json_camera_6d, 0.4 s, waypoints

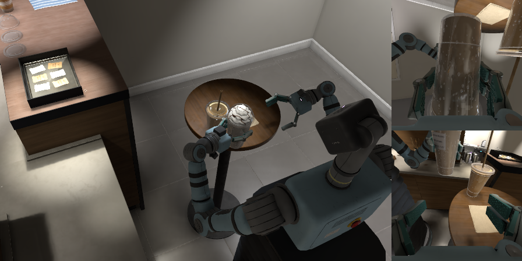R 317 -58 1415, -88 46 7, -37 -79 49, 120. L 165 -13 1297, 73 -37 58, -68 -52 52, 79. Camera 1305, 4 -66 -75
{"right": {"position": [0.317, -0.058, 1.415], "rotation": [-0.280, -0.404, -0.871, -0.375, -0.789, 0.487], "gripper": 0.120}, "left": {"position": [0.165, -0.013, 1.297], "rotation": [-0.106, 0.768, 0.631, -0.677, -0.521, 0.520], "gripper": 0.079}}

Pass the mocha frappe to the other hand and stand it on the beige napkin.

{"right": {"position": [0.295, -0.045, 1.364], "rotation": [-0.200, -0.621, -0.758, -0.264, -0.711, 0.652], "gripper": 0.120}, "left": {"position": [0.213, -0.063, 1.298], "rotation": [-0.094, 0.772, 0.629, -0.705, -0.498, 0.505], "gripper": 0.075}}
